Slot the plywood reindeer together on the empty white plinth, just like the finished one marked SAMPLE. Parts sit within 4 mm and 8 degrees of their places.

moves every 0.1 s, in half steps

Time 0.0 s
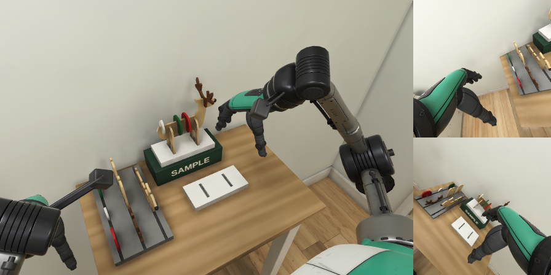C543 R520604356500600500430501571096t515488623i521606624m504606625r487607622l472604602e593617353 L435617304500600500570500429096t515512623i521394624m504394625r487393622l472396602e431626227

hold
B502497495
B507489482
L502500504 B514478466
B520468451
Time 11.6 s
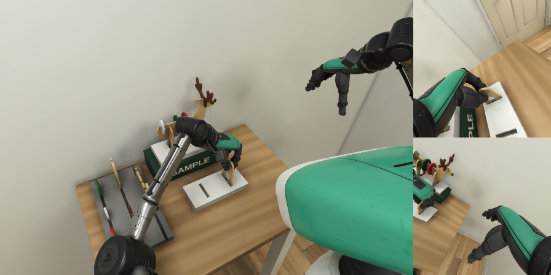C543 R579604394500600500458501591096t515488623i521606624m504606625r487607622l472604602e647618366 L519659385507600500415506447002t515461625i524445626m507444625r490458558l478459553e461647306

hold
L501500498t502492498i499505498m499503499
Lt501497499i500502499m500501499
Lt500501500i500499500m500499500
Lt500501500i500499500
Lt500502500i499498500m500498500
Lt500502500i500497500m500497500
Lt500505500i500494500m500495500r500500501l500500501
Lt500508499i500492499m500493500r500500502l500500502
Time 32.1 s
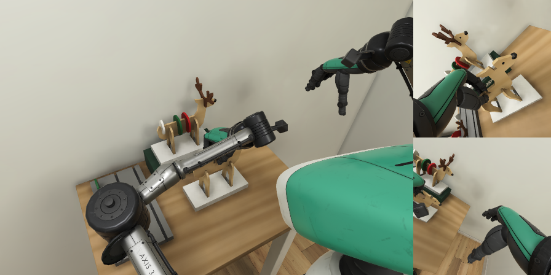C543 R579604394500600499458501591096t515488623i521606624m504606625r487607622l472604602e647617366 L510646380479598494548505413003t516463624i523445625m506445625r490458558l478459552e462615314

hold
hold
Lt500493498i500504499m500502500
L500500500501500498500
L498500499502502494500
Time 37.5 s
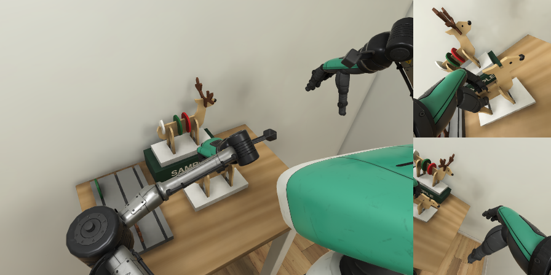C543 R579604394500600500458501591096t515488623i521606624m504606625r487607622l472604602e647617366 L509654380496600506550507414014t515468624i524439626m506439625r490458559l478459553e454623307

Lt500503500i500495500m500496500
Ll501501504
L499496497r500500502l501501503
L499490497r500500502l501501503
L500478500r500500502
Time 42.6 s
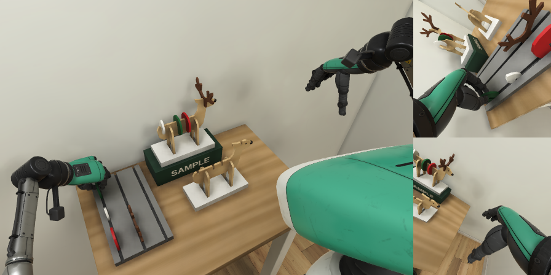C543 R579604394500600499458501591096t515488623i521606624m504606625r487607622l472604602e647617366 L423665371485592536412504452002t515463624i524447626m506446625r490459563l478461558e436628267

L500498500r500500497
L500488500m500504499l501499498
L503478499r500500497l500500498
L514462500e498482496
L529448500i498506498r500499497l500500498
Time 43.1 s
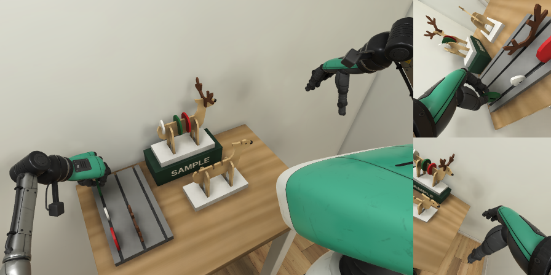C543 R578604394500600499458501591096t515488623i521606624m504606625r487607622l472604602e647617366 L425659371485592536412504452002t515464624i525448626m506446626r490460560l479461555e436627267

L557442502
L580448504
L591454505r500499499l500499499
L594458504
L594462504501500498500
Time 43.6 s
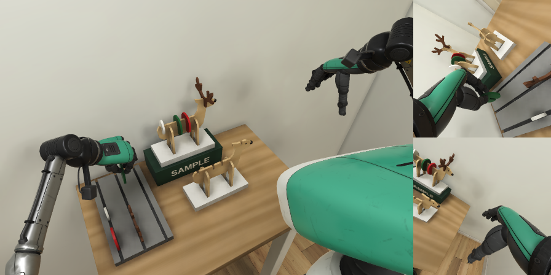C543 R579604394500600499458501591096t515488623i521606624m504606625r487607622l472604602e647617366 L447646372485592536412504452002t515464624i525448626m507446626r490458557l478459553e435623265

L597464504e500486507
L597466504e501484513
L597466504e502488518
L599468505501500498500e504490527
L599470505
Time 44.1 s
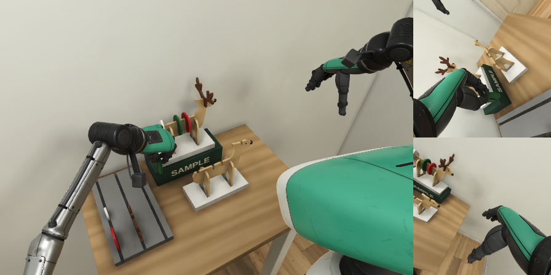C543 R579604394500600500458501591096t515488623i521606624m504606625r487607622l472604602e647617366 L473638373485592536412505452002t515464624i525448626m507446626r490458557l478459553e436620270

L599472505
L600472503t502491497
L600476503
L599480505e516482547
L587490504
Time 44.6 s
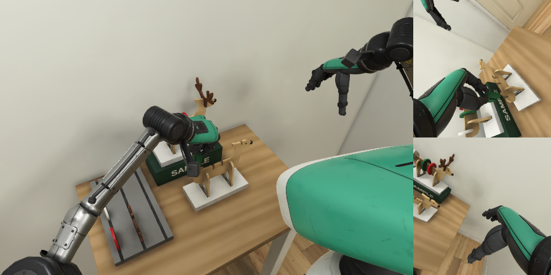C543 R579604394500600500458501591096t515488623i521606624m504606625r487607622l472604602e647617366 L500632375485592536412505452002t515464624i525448626m507446626r490458557l478459553e439616282

L573498504503500499500
L547510503
L522512500
L506510499
hold
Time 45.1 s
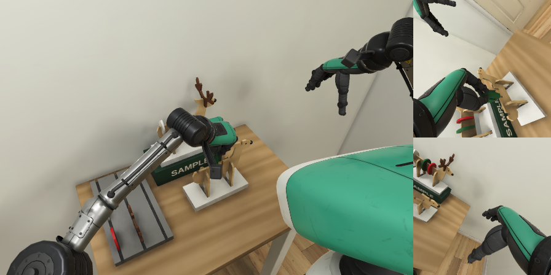C543 R579604394500600500458501591096t515488623i521606624m504606625r487607622l472604602e647617366 L508634376485592537413505452002t515464624i525448626m507446626r490458557l478459553e441616288

hold
hold
L502502501501498496500t503491497m499505497
L502506501504492491500
L502508501505490489500
L501510498
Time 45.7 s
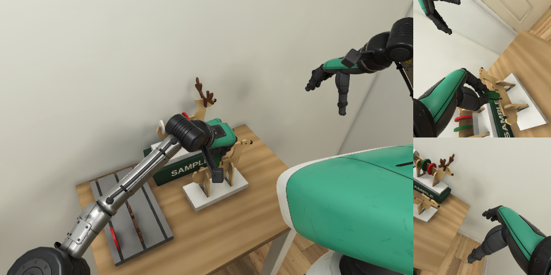C543 R579604394500600500458501591096t515488623i521606624m504606625r487607622l472604602e647617366 L509635376489592538415511448002t516464624i525448626m506446625r490458557l478459553e440618286

L501510498501498498500
L500510500
L500510500
L501512498
L501512498t502491498m500503499
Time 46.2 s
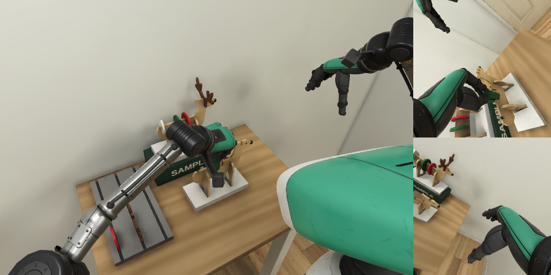C543 R579604394500600500458501591096t515488623i521606624m504606625r487607622l472604602e647617366 L509638376489592539416512447002t516464624i525448626m506446625r490458557l478459553e440619285

L500510500
L500510500
L500510500
L500510500
L500510500
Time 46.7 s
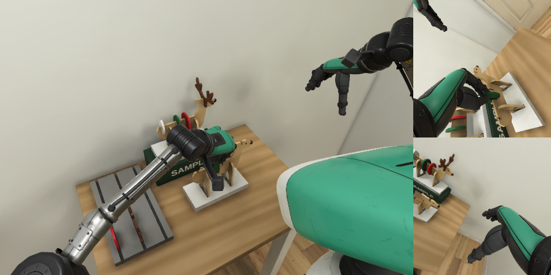C543 R579604394500600500458501591096t515488623i521606624m504606625r487607622l472604602e647617366 L509641376489592539416512447002t516464625i525448626m506446626r490458557l478459553e440620285

L499512497
L499512497
L500510500
L500510500
L501512498
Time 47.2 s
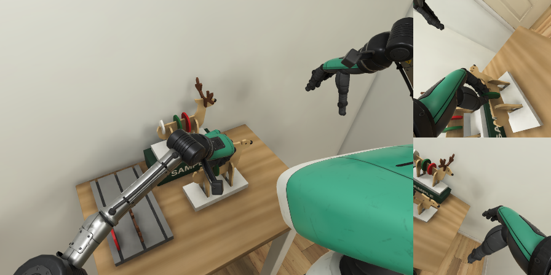C543 R579604394500600500458501591096t515488623i521606624m504606625r487607622l472604602e647617366 L509645376489592539416512447002t516464625i525448626m506446626r490458557l478459553e440622284

L501512498
L500510500e499496497
L500510500
L501508498
L501508498
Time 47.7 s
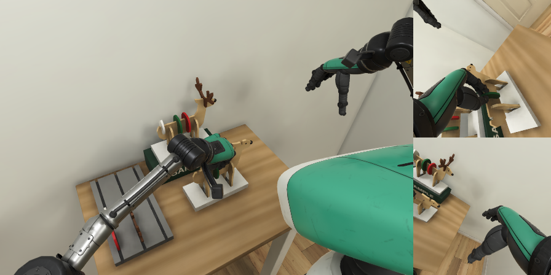C543 R579604394500600499458501591096t515488623i521606624m504606625r487607622l472604602e647617366 L509648376488592539416512447002t516464625i525448626m506446626r490458557l478459553e440622284

hold
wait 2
Lt501494499i499504499m500503499
Lt500499500i500501500m500501500
Lt500501500i500499500m500499500
Lt500501500i500496501m500498500
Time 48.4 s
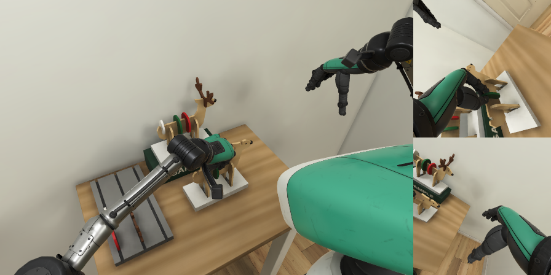C543 R579604394500600500458501591096t515488623i521606624m504606625r487607622l472604602e647617366 L509648376488592539416512447004t515465625i525448626m506445626r490458557l478459553e440622283

Lt500502499i500496500m500497499
Lt501502500i500496500m500497500
Lt500505500i500491500m500494500r500500502l500500502
Lt500504500i500491500l500501504
Lt500502500i500493499r500502506
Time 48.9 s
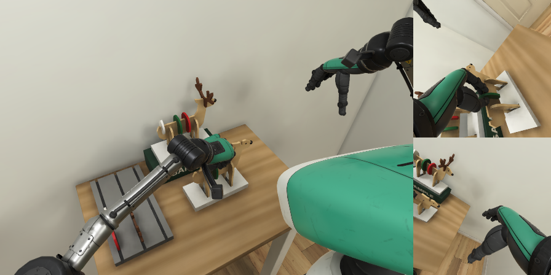C543 R579604394500600500458501591096t515488623i521606624m504606625r487607622l472604602e647617366 L509648376488592539416512447015t515470625i524441627m506439626r490458559l478460554e440622283

Lt500499500r500501505l500500503
Li500499499r500500503l501500502
Lr500500502
L500496500r500500502l500500501
L500488500l500500501
